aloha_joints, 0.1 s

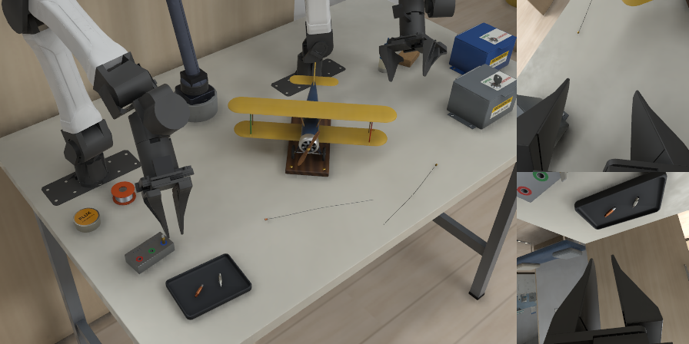R joints 7 -19 134 21 107 18, 379 -298 904, 69 -21 -69, 31 95 1, 21. L joints -50 -7 133 51 43 58, 307 360 909, 58 -45 -68, -81 -41 -42, 75. Camera 1027 -638 1665, -58 47 -66, 63 78 0
[-0.871, -0.123, 2.323, 0.898, 0.744, 1.020, 1.00, 0.125, -0.337, 2.339, 0.375, 1.875, 0.318, 0.27]

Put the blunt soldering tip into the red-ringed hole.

[-0.871, -0.123, 2.323, 0.898, 0.744, 1.020, 1.00, 0.190, -0.225, 2.260, 0.402, 2.056, 0.517, 0.27]
